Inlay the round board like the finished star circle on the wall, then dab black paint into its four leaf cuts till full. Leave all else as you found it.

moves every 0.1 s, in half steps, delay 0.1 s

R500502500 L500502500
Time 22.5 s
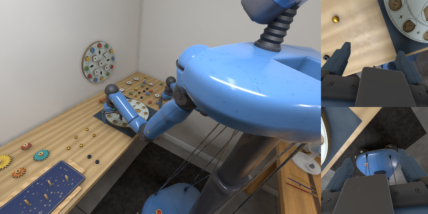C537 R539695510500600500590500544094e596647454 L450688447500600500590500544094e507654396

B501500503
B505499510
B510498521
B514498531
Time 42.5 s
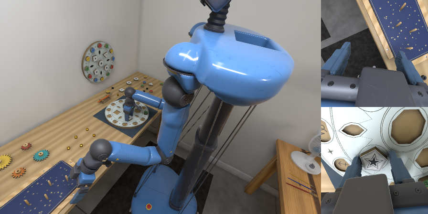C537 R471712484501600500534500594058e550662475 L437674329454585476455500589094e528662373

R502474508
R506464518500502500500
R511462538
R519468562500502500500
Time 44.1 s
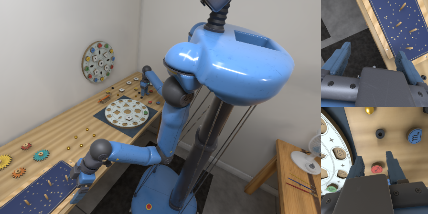C537 R493702556499600499542501591046e543658495 L437674329453585476455500589094e528662373

R528516594502504500500
R521516572
R513514546
R506510524
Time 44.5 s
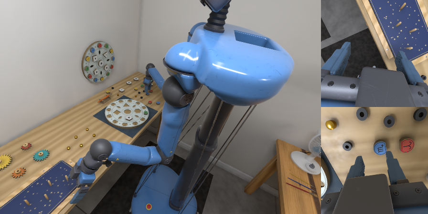C537 R500705576499600499544501590046e540654508 L437674329453585476455500589094e528662373

R502506510
hold
R500502500500502500500
hold
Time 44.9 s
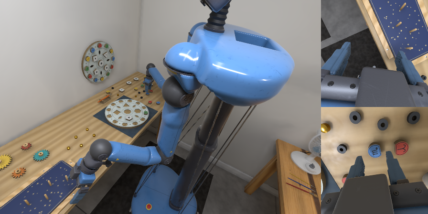C537 R501706580500600500544500590046e540653510 L437674329454585476455500589094e528662373

hold
R500510500500496498500
R500518498500494498500
R498526498500496500500
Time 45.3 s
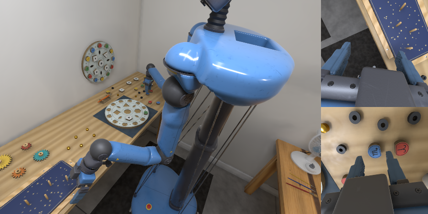C537 R501707580500600500543500590046e540652510 L437674329453585476455500589094e528662373

R498532500
R500534500500498500500
R500530500
R500524500
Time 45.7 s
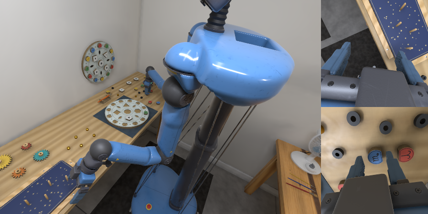C537 R501713580500600500542500591046e540652510 L437674329454585476455500589094e528662373

R500516500
R500508500
hold
R502502498500500500471
hold
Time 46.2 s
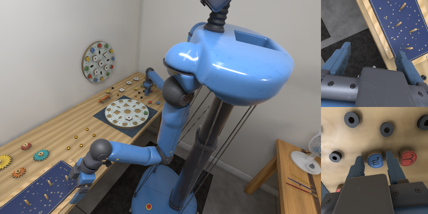C537 R501716580500600500542500591046e540652510 L437674329454585476455500589094e528662373

R500502500
hold
hold
hold
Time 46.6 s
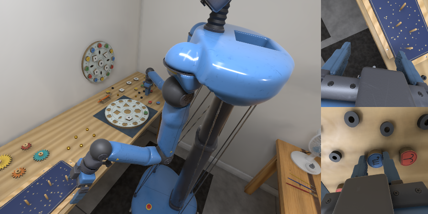C537 R501716579500600500542500591034e540652510 L437674329454585476455500589094e528662373

hold
hold
R500490500
R500476496
R498460482500496500500
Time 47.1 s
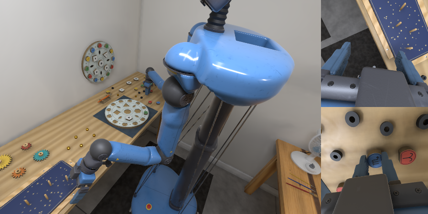C537 R501714579500600500542500591029e540652510 L437674329454585476455500589094e528662373

R495448464500490500500
R491446438500482500500
R487452412500478500500
R484468388500472500500
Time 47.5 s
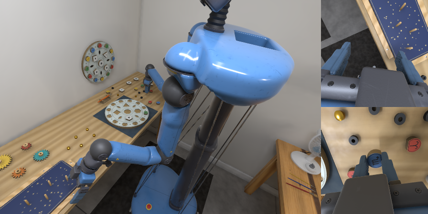C537 R499703569500600501533499595029e542655504 L437674329454585476455500589094e528662373

R482484376498468500500
R482496370498466500500
R480502370498466500500
R480504370498466500500
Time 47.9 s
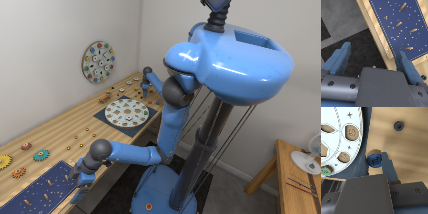C537 R495699542500600501509499600029e548661488 L437674329454585476455500589094e528662373

R480504370498466500500
R480504368498466500500
R480504368498466500500
R482510370498466500500
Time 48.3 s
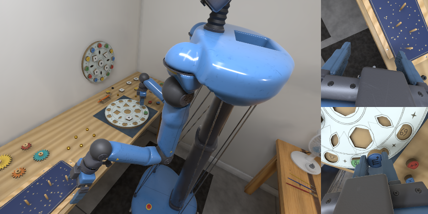C537 R491699517500600501487499599029e557662476 L437674329454585476455500589094e528662373

R482516370498466500500
R480522374498468500500
R482526384498470500500
R486530406498474500500
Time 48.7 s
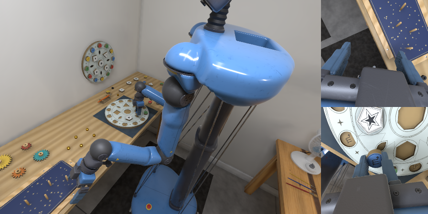C537 R486702486501600501460499592029e563662473 L437674329454585476455500589094e528662373

R489528430498480500500
R493524458498490500500
R496518478498496502500
hold
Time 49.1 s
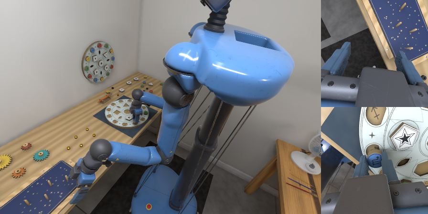C537 R485707473501600501449500586029e563662474 L437674329454585476455500589094e528662373

R500504498
hold
hold
R500506500
R500512500500498500500
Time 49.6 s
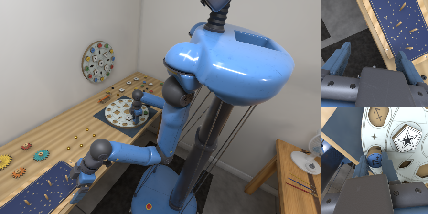C537 R484708472500600500449500586029e563662474 L437674329453585476455500589094e528662373

R500516500
R500516500
R500514500
R500514500
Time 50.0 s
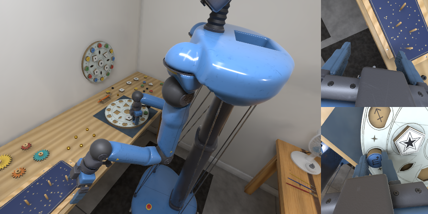C537 R484711472500600500448500585029e564662474 L437674329454585476455500589094e528662373

R500512500
R500508500
hold
hold
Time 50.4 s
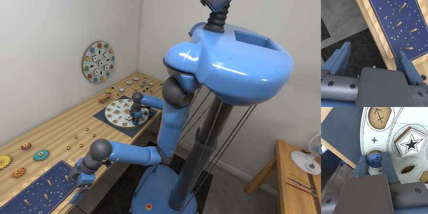C537 R484712472500600500448500585029e564662474 L437674329454585476455500589094e528662373

R500502500500500500517
hold
hold
hold
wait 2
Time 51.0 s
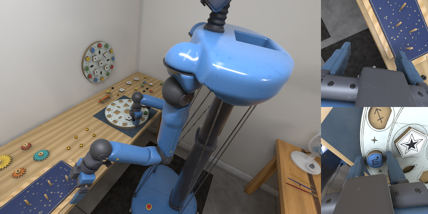C537 R484712472500600500448500585046e564662474 L437674329454585476455500589094e528662373

hold
R500492502
R502478504
R504464516500504500500
R507458534500508498500
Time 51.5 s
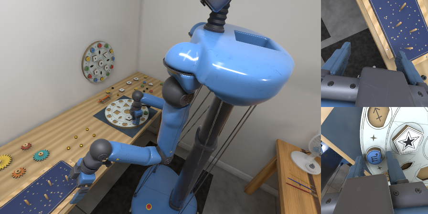C537 R485709473500600500448500586046e564662474 L437674329454585476455500589094e528662373

R513466562500514498500
R517478588502520500500
R522490608502524500500
R524498622500526500500
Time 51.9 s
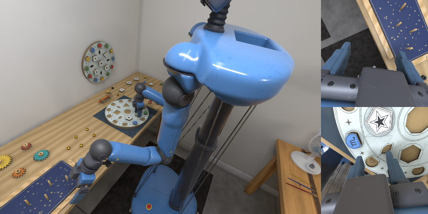C537 R488702488500600500459500591046e564662473 L437674329453585476455500589094e528662373

R526502628500528500500
R526504630502530500500
R526504630502530500500
R526504632502528498500
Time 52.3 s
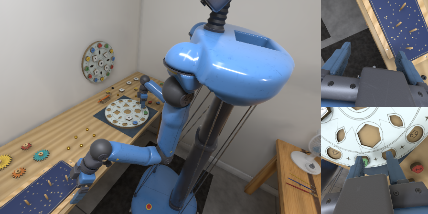C537 R493701516500600499480501598046e560662474 L437674329453585476455500589094e528662373

R526502632502528498500
R526502632502530500500
R526502632502530500500
R526504632502530498500
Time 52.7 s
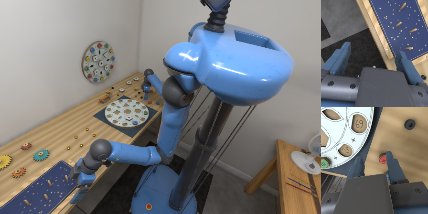C537 R499701545500600499502501600046e551661484 L437674329453585476455500589094e528662373

R526506630502528498500
R526508630502528500500
R524510626502528500500
R522514618502526500500
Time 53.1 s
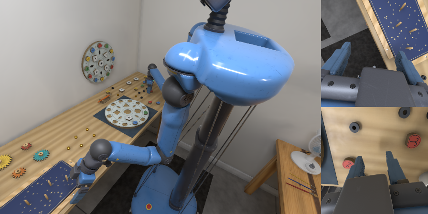C537 R505702573500600499523501597046e544656502 L437674329453585476455500589094e528662373

R518516596502522500500
R515514570502516500500
R509512542502510500500
R504508520
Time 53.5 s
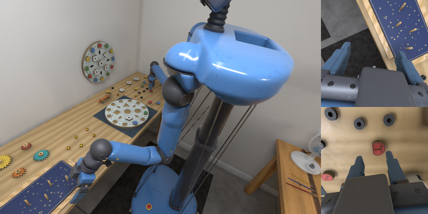C537 R509705591500600499537501593046e541649518 L437674329453585476455500589094e528662373

R500506506
hold
hold
hold
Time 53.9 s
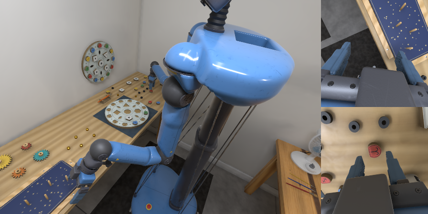C537 R509706593500600500538500592046e541647520 L437674329454585476455500589094e528662373

R500510502500504500500
R500518502500508500500
R500526502500508500500
R500532500
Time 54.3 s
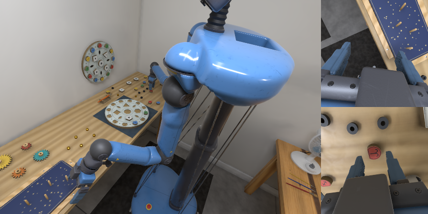C537 R509708594500600500541500591046e540647520 L437674329454585476455500589094e528662373

R500532500
R500530500
R500524500
R500516500
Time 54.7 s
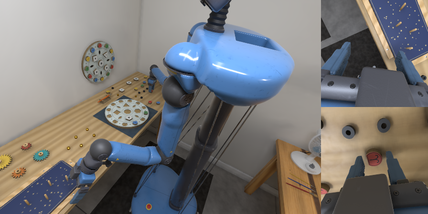C537 R509715594500600500542500591046e540647521 L437674329454585476455500589094e528662373

R500508500
hold
hold
R500502500500500500470
hold
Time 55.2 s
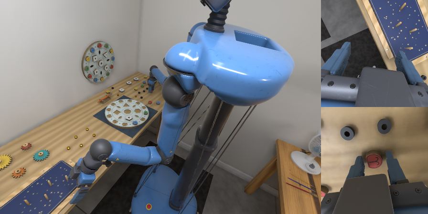C537 R509716594500600500542500591046e540647521 L437674329454585476455500589094e528662373

hold
hold
hold
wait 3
R500490498
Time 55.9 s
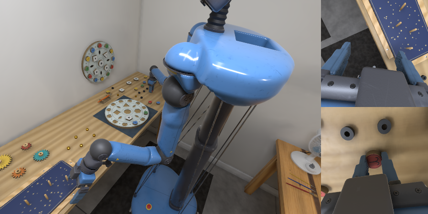C537 R509716594500600500542500591029e540647521 L437674329454585476455500589094e528662373

R498476496
R488462488500494500500
R476450478500486500500
R457446459500474500500
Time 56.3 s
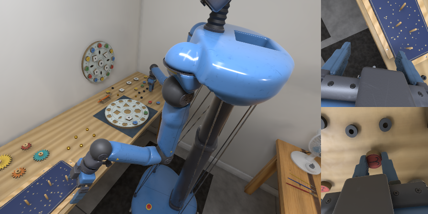C537 R508711593500600500541500591029e540648519 L437674329453585476455500589094e528662373

R437452439500464500500
R421468425500456498500
R413484417498450498500
R409494412498448500500
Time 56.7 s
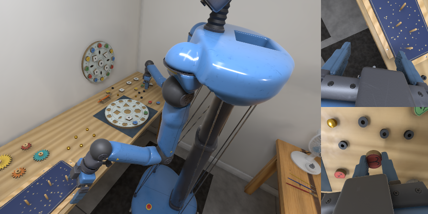C537 R495700580500600501516499599029e536651512 L437674329453585476455500589094e528662373

R407500412498448502500
R407502412498448500500
R409502412500448500500
R407502412500446502500
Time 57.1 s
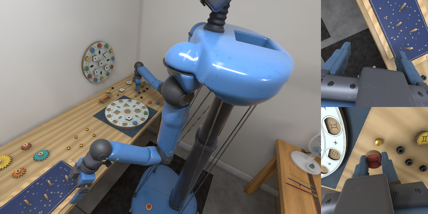C537 R477699564500600500481500598029e530652505 L437674329454585476455500589094e528662373

R407504412498446502500
R407508412498448500500
R409514412500448500500
R413520417500450502500
